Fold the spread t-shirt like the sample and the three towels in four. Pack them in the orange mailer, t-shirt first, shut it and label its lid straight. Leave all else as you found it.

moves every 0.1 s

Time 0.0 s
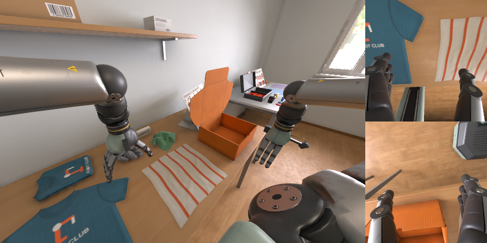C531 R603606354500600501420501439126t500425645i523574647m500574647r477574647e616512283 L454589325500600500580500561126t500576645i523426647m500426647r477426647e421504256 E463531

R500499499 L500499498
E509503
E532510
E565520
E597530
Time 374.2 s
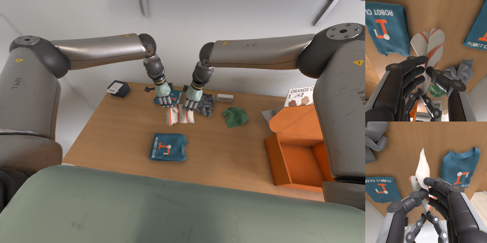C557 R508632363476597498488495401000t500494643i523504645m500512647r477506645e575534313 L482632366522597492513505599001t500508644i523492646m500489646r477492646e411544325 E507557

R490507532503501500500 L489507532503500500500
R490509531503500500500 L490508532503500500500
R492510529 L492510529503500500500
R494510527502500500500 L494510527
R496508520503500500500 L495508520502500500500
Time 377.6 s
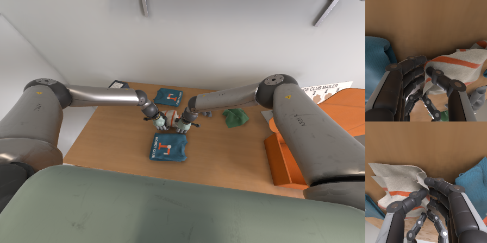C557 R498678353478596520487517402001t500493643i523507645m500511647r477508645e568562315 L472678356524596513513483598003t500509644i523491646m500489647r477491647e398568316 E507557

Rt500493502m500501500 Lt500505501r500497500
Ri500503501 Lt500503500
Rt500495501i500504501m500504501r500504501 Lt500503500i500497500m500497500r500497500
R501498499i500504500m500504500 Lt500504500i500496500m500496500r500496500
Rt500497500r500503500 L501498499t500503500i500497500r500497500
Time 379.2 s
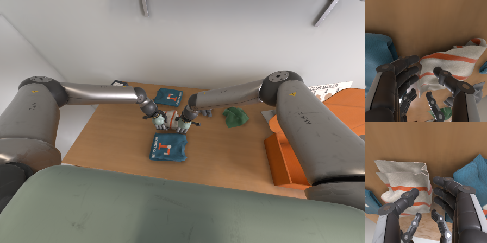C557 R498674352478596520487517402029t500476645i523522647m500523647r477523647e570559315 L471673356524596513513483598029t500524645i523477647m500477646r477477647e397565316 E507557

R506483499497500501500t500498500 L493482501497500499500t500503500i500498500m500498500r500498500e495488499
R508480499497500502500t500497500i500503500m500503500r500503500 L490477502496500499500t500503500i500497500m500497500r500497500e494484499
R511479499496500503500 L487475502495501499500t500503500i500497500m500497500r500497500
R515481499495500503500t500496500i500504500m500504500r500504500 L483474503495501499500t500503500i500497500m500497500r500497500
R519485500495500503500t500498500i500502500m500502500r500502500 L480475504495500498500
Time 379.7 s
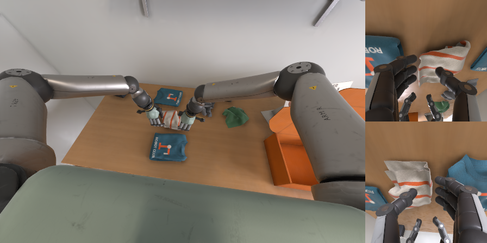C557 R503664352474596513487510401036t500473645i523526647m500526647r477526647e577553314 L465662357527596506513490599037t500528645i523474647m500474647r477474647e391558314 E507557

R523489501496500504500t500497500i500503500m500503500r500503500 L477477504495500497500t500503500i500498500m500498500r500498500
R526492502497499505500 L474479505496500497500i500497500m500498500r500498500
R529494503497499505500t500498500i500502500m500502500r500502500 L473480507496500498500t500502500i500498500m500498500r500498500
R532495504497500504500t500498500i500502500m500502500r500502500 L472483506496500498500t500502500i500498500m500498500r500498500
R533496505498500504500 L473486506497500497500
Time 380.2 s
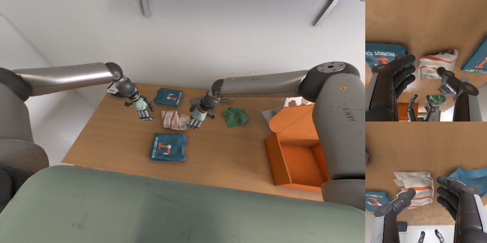C557 R517659354467594507487503401042t500470645i523529647m500529647r477529647e592551310 L450651361531595499513497599042t500531645i523471647m500471647r477471647e384552308 E507557

R528497504498500503500t500498500e516497494 L476490505497500498500i500499500
R522498503498500502500i500501500m500501500 L482493504498500499500m500499500
R514499501 L489496502499501499500
R507500499500500501500 L495498500
hold
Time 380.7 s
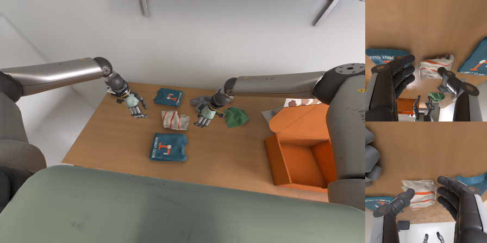C557 R527659356463593505487500401044t500468645i523530647m500530647r477530647e598550307 L442648363534594495513500599044t500532645i523470647m500470647r477470647e382551306 E507557

hold
B501504500
B503515500
B506529500
R496500501 B509541499
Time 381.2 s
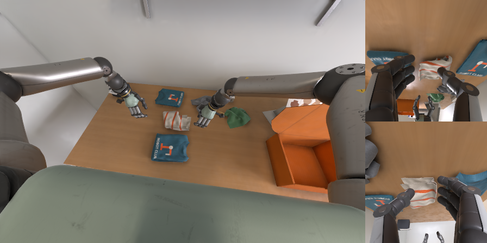C557 R526659356462592505487500401045t500468645i523530647m500530647r477530647e595550308 L441647364533594496513500599044t500532645i523470647m500470647r477470647e379551307 E507557

B511548499
B512550499
B511546500
B508535500
B505521500
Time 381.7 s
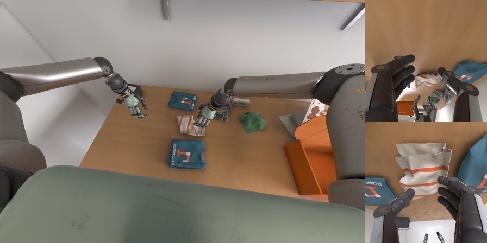C557 R528659355463593505487500401045t500468645i523530647m500530647r477530647e601550306 L443649363535594495513500599044t500532645i523470647m500470647r477470647e384551305 E507557

hold
hold
R503499498
hold
hold
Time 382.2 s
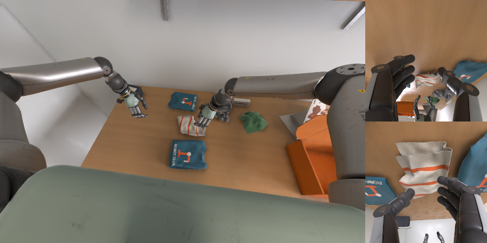C557 R527659356462593505487500401045t500468645i523530647m500530647r477530647e597550307 L441647363534594496513500599044t500532645i523470647m500470647r477470647e380551306 E507557

hold
hold
hold
hold
hold
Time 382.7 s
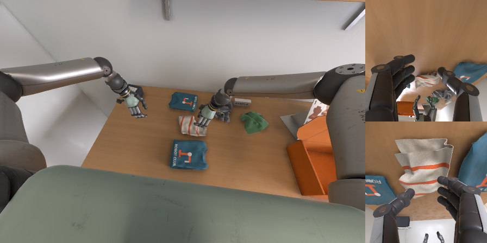C557 R527659356463593505487500401045t500468645i523530647m500530647r477530647e599550307 L442648363534594495513500599044t500532645i523470647m500470647r477470647e382551306 E507557

R508496496500500502500 L509500499501502501500
R516493493501500504500i500501500r500501500 L517501499501504503500
R526489490501500506500 L527501498502506504500
R532487488501500508500t500499500m500501500 L535501498503507505500i500501500m500501500
R535485486501500509500 L540503498503509506500
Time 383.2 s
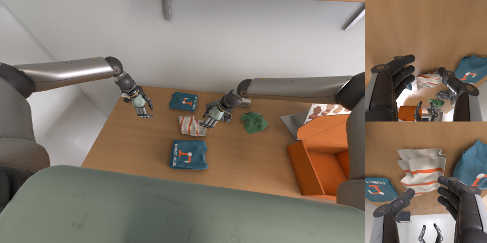C557 R537655352455589506487500401045t500468645i523531647m500530647r477531647e611549299 L452649363529596496522498598044t500532645i523470647m500470647r477470647e388551311 E507557

R535485486501500509500r500501500 L543504498504510507500t500499500r500501500
R531485487501500510500i500501500m500501500 L543505499504510507500
R526485488501499510500 L542506499504509506500
R522486490501499509500e519497478 L542507500503509505500m500501500e544501521
R518487492501500507500t500499500m500501500r500501500 L542506501502509504500t500499500i500501500r500501500e546500519
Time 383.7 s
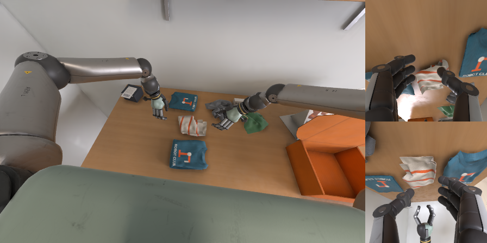C557 R552647346440580508487500401047t500467645i523532647m500531647r477531647e627548283 L474653363516599497539496592043t500531645i523471647m500471647r477471647e407552324 E507557

R516487493501500507500 L543506501502509503500
R515488492500500507500 L543508500502509503500t500498500i500502500m500501500r500501500
R513488493500500507500 L543509501501509503500t500496499m500502499r500502499
R512487494501500507500t500499500i500501500m500501500 L544509501501509503500t500498500m500502500r500501500
R511488494501500507500 L542510501502509503500t500499500m500501500
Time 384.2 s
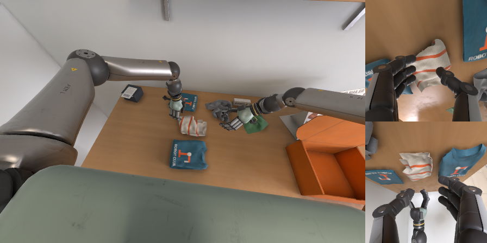C557 R559641343431572509487500401048t500467645i523532647m500532647r477532647e634548273 L496657364511599497554497584039t500529645i523472647m500472646r477472647e434554330 E507557

R509488494501500507500 L540511501502508503500i500501500r500501500
R508487494501500506500 L538513501502508503500m500501500
R508486493501500506500t500499500i500501500r500501500 L535515502502509503500
R507484493501500508500m500501500r500502500 L533518502501508503500
R507484493501500509500 L530521502501507504500m500499500
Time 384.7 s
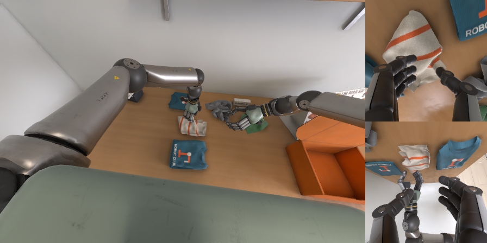C557 R565633340422561510487500401049t500466645i523533647m500533647r477532647e638548265 L519666366503600498568499574038t500529645i523473647m500473646r477473647e462560328 E507557

R506484493501500508500t500498500i500501500 L525524501500506504500t500499500m500501500
R504485494501500508500i500501500m500501500 L520526501500504503500e560529468
R501487495501499507500 L515521501500503502500m500501500e549526466
R500490496500499504500 L511513502501502501500e530514478
R499494497500500502500 L504505501e512504491
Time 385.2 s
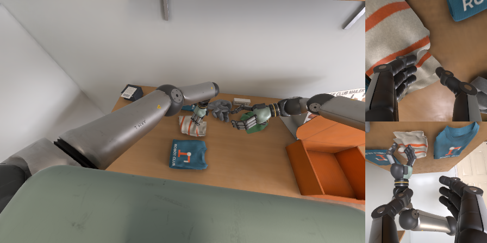C557 R567626337414551511488500401052t500464645i523534647m500534647r477534647e640549259 L530678367498600497573504568036t500528645i523473647m500474646r477473647e488571314 E507557

Le503502498
hold
L498500497500500500500
L498499497
hold
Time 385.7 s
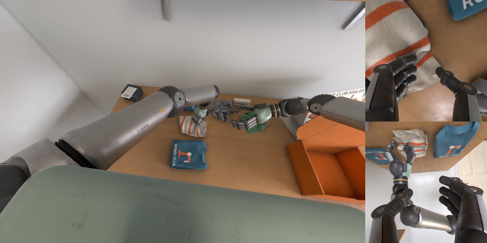C557 R567626337414550511487500401052t500464645i523534647m500534647r477534647e640549258 L530679367497600497573504568036t500528645i523473647m500474646r477473647e489572313 E507557

hold
hold
R498498499
R497498500 L496498498
R497499500 L495498497
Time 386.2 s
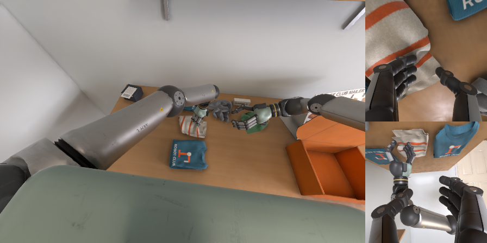C557 R567626337414550511487500401052t500464645i523534647m500534647r477534647e640549259 L530679367497600497573504568036t500528645i523473647m500474646r477473647e488571314 E507557

hold
hold
hold
hold
L499503497
L500506495
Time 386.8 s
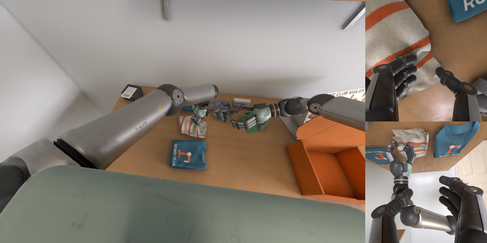C557 R566626337414550511487500401052t500464645i523534647m500534647r477534647e640550259 L530679367497600497573504568036t500528645i523473647m500474646r477473647e488572314 E507557

L499506495
L498504497
L498502497
L497502497t500498500i500502500m500501500r500502500
Li500501500r500501500
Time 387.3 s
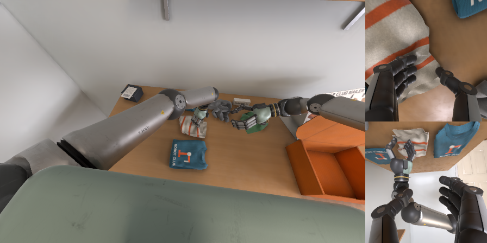C557 R566626337414550511487500401052t500464645i523534647m500534647r477534647e640550259 L530681366497600497573504568035t500527645i523474647m500475646r477474647e489574313 E507557

L498502497t500494498i500503499m500502500r500503499
Lt500491498i500505499m500504500r500505499
Lt500491498i500505499
Li500505500m500504500
L499502498t500495499i500505500m500505500r500503500
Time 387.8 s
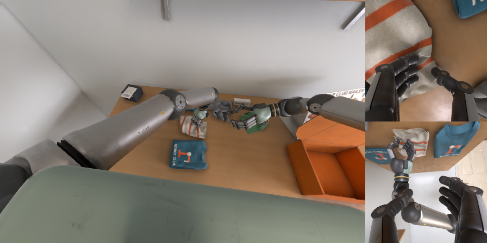C557 R566626337414550511487500401052t500464645i523534647m500534647r477534647e640550259 L530681366497600497573504568023t500518643i523478646m500478645r477479646e489574313 E507557

L499502498501501499500t500496499m500505500r500503500
L499502498t500496499i500504500m500505500r500504500
Lt500496499i500504499m500504500
L499502498500500499500m500504500r500503499
Lt500497500i500503500r500503500
L498502498i500503500m500503500
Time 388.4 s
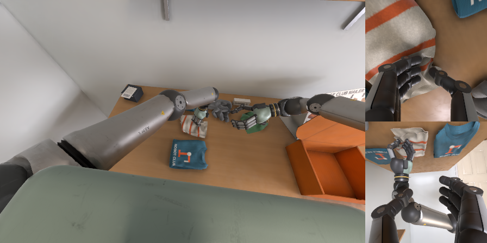C557 R566626337414550511487500401052t500464645i523534647m500534647r477534647e640550259 L530681367497600498574504568013t500513642i523483645m500483645r477484645e489574313 E507557

L498502498501500499500t500498500m500503500r500502500
Lt500497500i500503500r500502500
Lm500503501
L498501498500500498500i500502500r500502500
R499499499 L498501498501500498500t500498500i500502500m500503501r500502500
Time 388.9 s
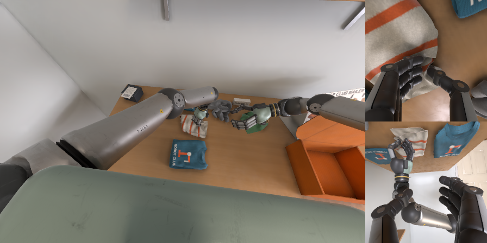C557 R566626337414550511487500401052t500464645i523534647m500534647r477534647e640550259 L530681367498600499573502568007t500510642i523486645m500486645r477486645e488573314 E507557

L498501498t500498499i500503500m500503500
Lt500497499r500502499
L498501498501500499500m500503500
Lt500498500r500502500
L498500498i500501500
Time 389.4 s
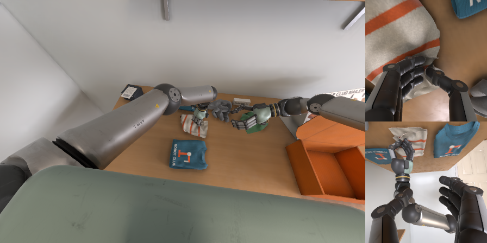C557 R566626337414550511487500401052t500464645i523534647m500534647r477534647e640550259 L530681367499600500573501568001t500508641i523489645m500489644r477489645e486571316 E507557

L498499498t500499500i500501500
L498498497t500498500i500502500m500502500r500501500
Lr500502500
L498499498
L498499498500500499500t500497499i500502500m500502500
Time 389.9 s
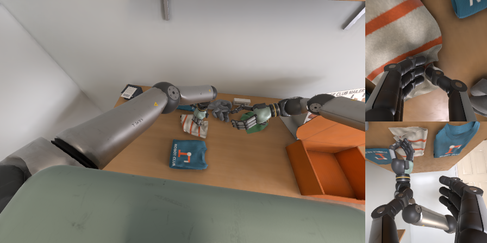C557 R566626337414550511487500401052t500464645i523534647m500534647r477534647e640550259 L530681366499600500573500568000t500507642i523491645m500489645r477491645e485571317 E507557

Lm500503500r500501500
Lr500501500
Lt500497499
L498499498i500501500r500501500
L497495498m500503499e500503499
L496489497t500496499i500501500r500501500e497499503
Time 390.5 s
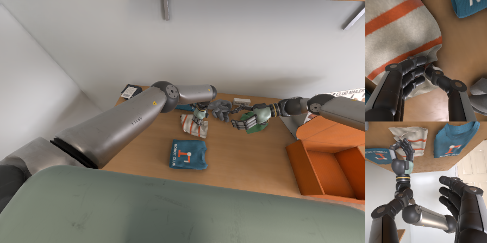C557 R566626337414550511487500401052t500464645i523534647m500534647r477534647e640550259 L530680366500600500573500568000t500507642i523492645m500490646r477492645e484570317 E507557

L495483496i500501500m500504499e491493508
L494479495e487488511
L493476495i500501500r500501500e485486511
L493474494i500501500m500505499
L492474494t500496498r500501500
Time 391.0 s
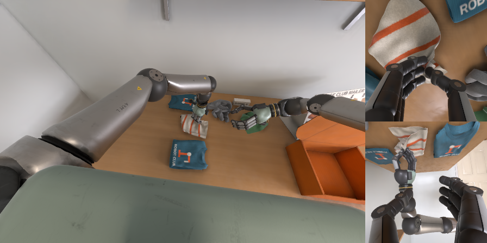C557 R566626337414550511487500401052t500464645i523534647m500534647r477534647e640550259 L528669364500600500573500568000t500507643i523494645m500489646r477493645e474563324 E507557

L491473494t500495498i500501500
L491473494r500501500
L490474494m500505498
L489474494i500501500m500506498
L488476493r500501500
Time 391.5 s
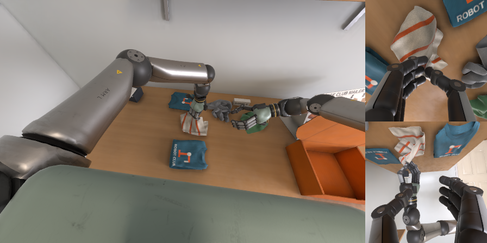C557 R566626337414550511487500401052t500464645i523534647m500534647r477534647e640550259 L523655362500600501573500568000t500506643i523495645m500489647r477494645e463552328 E507557

L489477494e488482504
L490480494t500495498
L491484495
L493489496
L496494498i500501500
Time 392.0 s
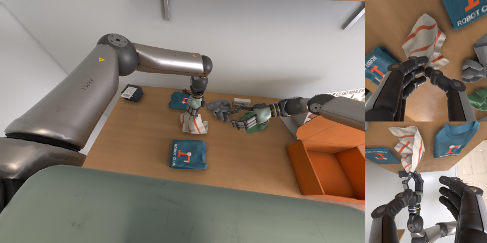C557 R567626337414550511487500401052t500464645i523534647m500534647r477534647e641550259 L518646359500600500573500568000t500506643i523495645m500489647r477495645e456544330 E507557

Lr500501500
L499499499
Lt500495498m500507498
hold
hold
Lt500494498
